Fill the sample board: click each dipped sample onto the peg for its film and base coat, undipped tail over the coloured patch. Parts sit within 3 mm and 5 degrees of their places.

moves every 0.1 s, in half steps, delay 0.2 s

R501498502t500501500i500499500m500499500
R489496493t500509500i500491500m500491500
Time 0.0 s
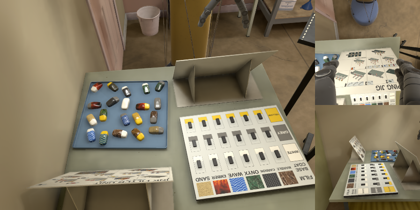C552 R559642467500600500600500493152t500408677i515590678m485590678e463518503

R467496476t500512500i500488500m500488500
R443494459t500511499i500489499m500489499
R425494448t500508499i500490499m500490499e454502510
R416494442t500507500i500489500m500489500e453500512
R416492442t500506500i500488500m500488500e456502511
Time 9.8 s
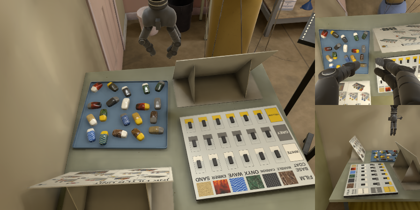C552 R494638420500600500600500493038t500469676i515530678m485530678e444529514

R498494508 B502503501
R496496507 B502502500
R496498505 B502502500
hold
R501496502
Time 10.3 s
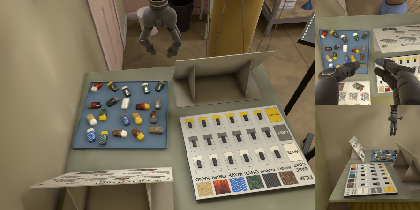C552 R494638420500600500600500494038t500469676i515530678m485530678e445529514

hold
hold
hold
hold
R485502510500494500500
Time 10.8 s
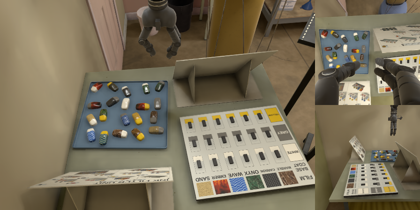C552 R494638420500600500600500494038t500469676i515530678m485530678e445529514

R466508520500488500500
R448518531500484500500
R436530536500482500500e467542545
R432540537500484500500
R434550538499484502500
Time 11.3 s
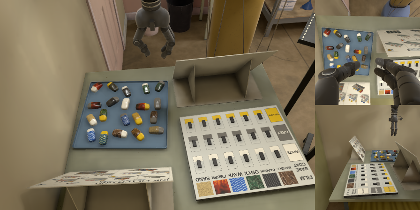C552 R487640423500600500600500501039t500469676i515530678m485530678e441534519

R437558534499482502500
R440564531499482502500e469576537
R444572530499484502500e469590539
R445578533499484502500
R448578531499484502500
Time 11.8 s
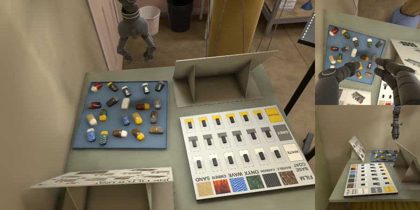C552 R467658433501600500598500520039t500469676i515530678m485530678e430555534

R451580528500484500500
R463590523500482500500
R472600517499482502500
R472600517499484502500
R470594519498484501500
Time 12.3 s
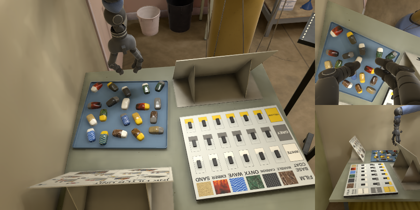C552 R455679439501600501594499534039t500469676i515530678m485530678e427566540

R477572515498486501500
R487550511498490501500e498522499
R496526505e498520501
R501512502
R504500501498500499500
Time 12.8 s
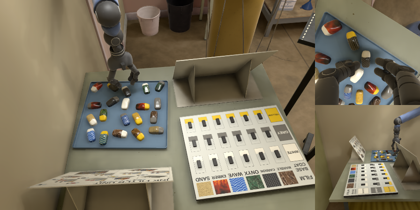C552 R447702443500600501589500546039t500469676i515530678m485530678e427572539

hold
hold
hold
R500514500
R499532498500498500500e503510482
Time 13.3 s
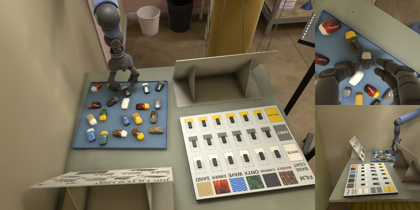C552 R447704443500600500589500546039t500469676i515530678m485530678e426574540

R498538499e503520482
R500532500e501520488
R501522502e503514488
R503512503e499510496
R503504503
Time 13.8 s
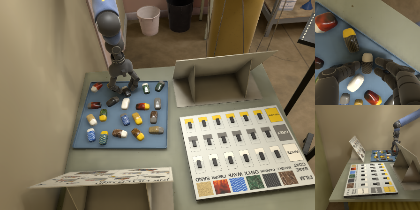C552 R447713442500600500588500547039t500469676i515530678m485530678e427577537

hold
Ri500501501m500501501
hold
hold
R501496502t500499501
R501492502m500502501
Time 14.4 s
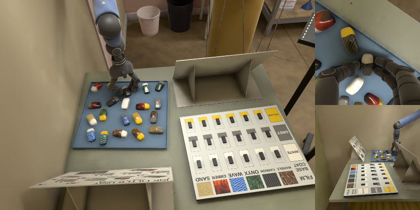C552 R447714442500600500588500547038t500468676i515529678m485529678e427578537

hold
Rt500501500m500501500
Rm500500499
hold
Rt500505500i500495500m500495500
Rt500506500i500494500
Rt500506500
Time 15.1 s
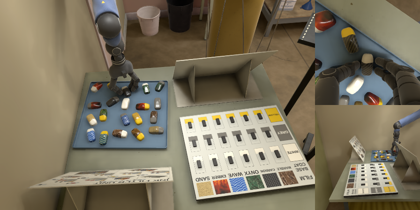C552 R447713442500600500588500547040t500468677i515530678m485531678e427578537

Rt500506500i500494500m500495500
Rt500506500i500494500m500495500
Rt500501500i500499500m500495500
Rt500506498i500495498m500496499
Rt500517493i500487495m500489496
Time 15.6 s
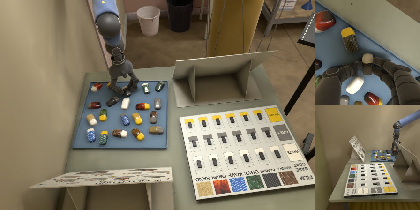C552 R447713442500600500588500547027t500475678i515524679m485525679e427578538

Rt500527488i500480492m500482493
Rt500528487i500478491m500480492
R503494503m500480492
R503488503e498508501
R501480502i500478492m500479492e499510504
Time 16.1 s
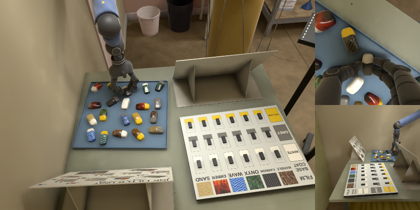C552 R447713442500600500588500547024t500477676i515523678m485523678e427578537

R501468502e498508508
R507456498
R524454490500502500500
R542454476500506500500
R562464461502506501500
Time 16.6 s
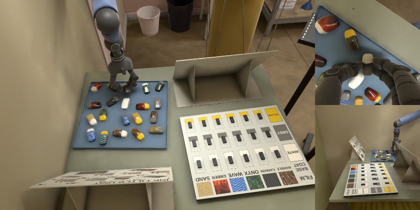C552 R447706442500600500588500547023t500477676i515523678m485523678e426579540

R578476449502506499500
R588488443501506498500
R593494442500506500500
R593496442500506500500e536484406
R592496444501508498500e537486411
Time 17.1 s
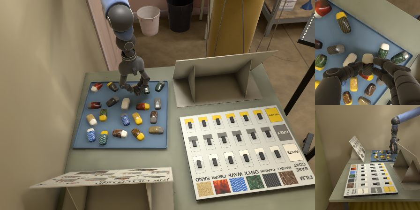C552 R464700431501600500591499542023t500477676i515523678m485523678e430576526

R594496443501508498500e541494412
R593496442499506498500e544494415
R593496442498506499500
R592496444500506500500
R594498443501506498500
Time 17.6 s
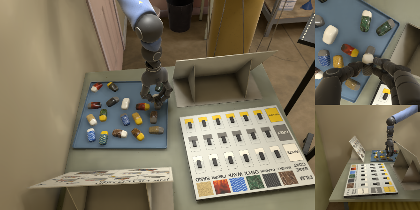C552 R489700414501600501593499536023t500477676i515523678m485523678e441572502

R593496440499506498500e560500419
R593496442498506499500
R593496442498506499500
R594496445501506498500
R593496442501508498500
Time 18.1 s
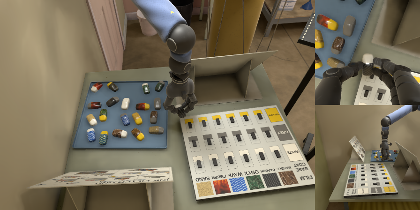C552 R516700396502600501595498530023t500477676i515523678m485523678e459572475

R593498442498508499500e575496429
R593498442498506499500e579488432
R593494442498506499500
R592498444498506499500
R593496442499506498500
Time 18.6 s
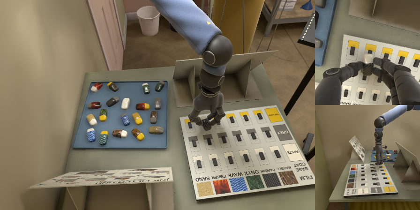C552 R539700381503600501597497525023t500477676i515523678m485523678e476570459

R593496442499506498500e588514445
R593496442500506500500e591512446
R594498443498506499500e597516450
R592500444498506499500
R590498444498508499500t500526489i500477491m500479491
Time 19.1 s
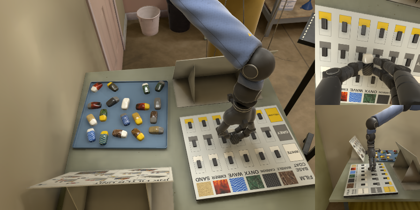C552 R564700365504600502598496519023t500477676i515523678m485523678e499573444

R577504453498508499500
R562504463498506499500
R539506480498504499500
R521506491498504499500
R507502498
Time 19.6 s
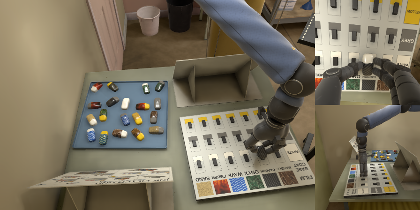C552 R585701350504600501599495512023t500477676i515523678m485523678e523578434

hold
R501498502
hold
hold
hold
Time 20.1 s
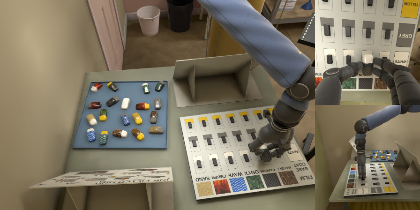C552 R588703349505600501599495511023t500477676i515523678m485523678e526579433

hold
hold
R499496502
hold
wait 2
R500508506
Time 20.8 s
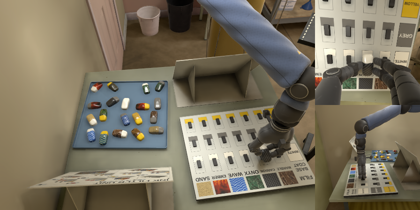C552 R588703349505600501599495511023t500477676i515523678m485523678e526580434

R500520508
R498518508
R501506504
R501500502
hold
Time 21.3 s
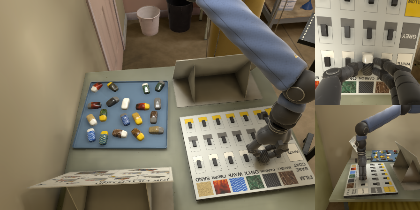C552 R587706349505600501599495511023t500477676i515523678m485523678e525582434

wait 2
R503504503500498500500
R503510503
R503514503
R503514503
R503518503
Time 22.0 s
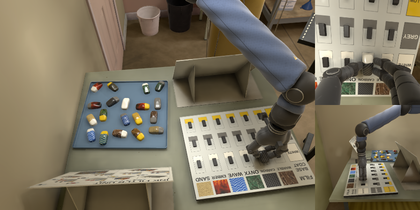C552 R588708350505600501599495512023t500477676i515523678m485523678e526583434

R503526503
R501530502t500527488i500478492m500480493
R503532503
R503522503
R503508503
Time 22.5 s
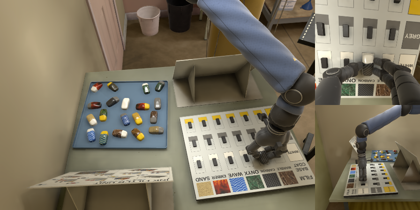C552 R587709349505600500599495511023t500478676i515524678m485524677e527584433

R503500503
R503496503
R503494503
hold
hold
